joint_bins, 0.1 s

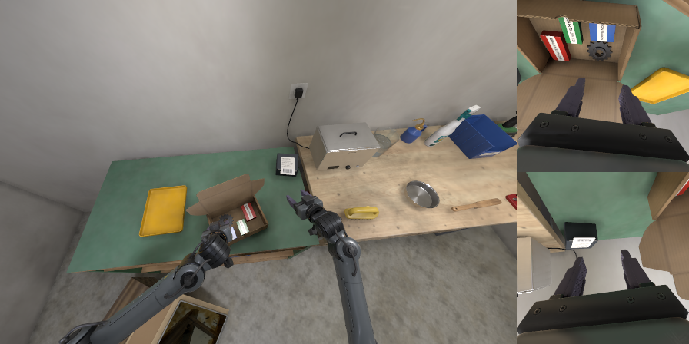R joints -15 -2 8 118 -27 -47 8, 495 -215 186, 78 20 -59, -24 97 0, 58. L joints 15 35 -59 122 7 -88 65, 417 119 171, 53 8 -84, -16 99 0, 57. Torso joints 697. Base. Camera 227 -10 875, 51 -8 -86, -15 -99 0

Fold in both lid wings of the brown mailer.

128 128 128 128 128 128 128 159 128 128 128 128 128 128 128 156 128 127 115 139
